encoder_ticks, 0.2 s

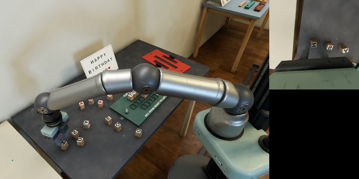R joints 12 64 -10 50 10 67 18, 712 -202 49, 0 0 -100, -64 -77 0, 34. Torso joints 486. Base. Camera 594 367 786, -26 -69 -68, -93 36 0
2190,2773,1930,2616,2165,2812,2257,34,486,0,0,2048

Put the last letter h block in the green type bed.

2191,2783,1930,2613,2166,2804,2258,34,486,0,0,2048
